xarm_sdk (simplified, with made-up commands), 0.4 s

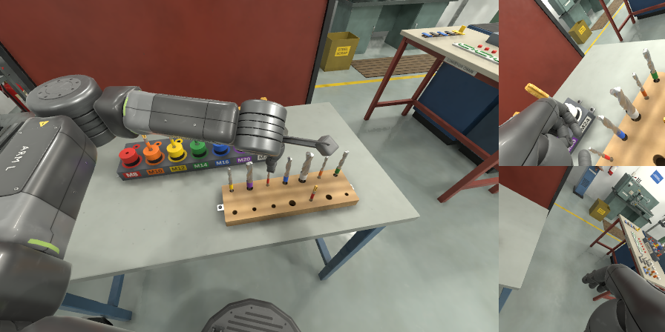R 328 -509 354, 0 0 -100, 100 0 0, 96, tips 15 -12 123, 21 106 124, 4 106 125, -13 107 122, -28 104 102. L 444 19 150, 7 1 -100, -99 9 -7, 10, tips 18 -29 106, 17 -65 108, 6 -43 74, -10 -40 66, -21 -39 60. Base. Head 11 46. Camera 91 12 527, 65 13 -75, 18 -98 -1
right.set_servo_cartesian([327.5, -508.7, 354.2, 179.8, -0.1, 90.0])
right.set_gripper_position(850)
right.move_thumb(14.9, -12.0, 123.1)
right.move_index(21.1, 105.6, 124.2)
right.move_middle(3.9, 106.3, 125.3)
right.move_ring(-12.5, 106.7, 121.6)
right.move_little(-28.2, 104.4, 102.2)
left.set_servo_cartesian([443.8, 18.9, 150.3, -175.9, 0.9, -95.2])
left.set_gripper_position(85)
left.move_thumb(17.6, -29.4, 106.2)
left.move_index(17.5, -64.7, 107.8)
left.move_middle(6.4, -43.4, 74.0)
left.move_ring(-10.1, -40.2, 66.0)
left.move_little(-21.2, -39.4, 59.5)
base.move(0.0, 0.0, 0.0)
head.move(10.5, 46.2)

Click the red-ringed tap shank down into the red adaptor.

right.set_servo_cartesian([327.5, -508.8, 353.6, 179.9, -0.1, 90.0])
left.set_servo_cartesian([431.6, -80.8, 134.9, -175.7, 0.3, -105.6])
left.set_gripper_position(91)
left.move_thumb(18.0, -29.7, 106.3)
left.move_index(17.1, -64.7, 108.0)
left.move_middle(6.3, -43.7, 73.6)
left.move_ring(-10.2, -40.4, 65.5)
left.move_little(-20.9, -39.5, 59.6)
head.move(10.6, 46.2)
